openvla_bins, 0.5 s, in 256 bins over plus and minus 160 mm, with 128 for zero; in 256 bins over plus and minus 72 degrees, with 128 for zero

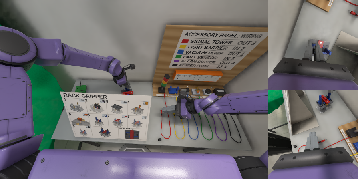R 169 111 582, -69 24 69, 24 -82 52, 0. L -40 -26 708, 34 46 82, 17 83 -53, 12. Base. Head 1 58. Camera 1538, 0 -54 -84

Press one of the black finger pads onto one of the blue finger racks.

128 128 128 128 128 128 1 127 123 121 128 128 128 0 128 128 128 128 128
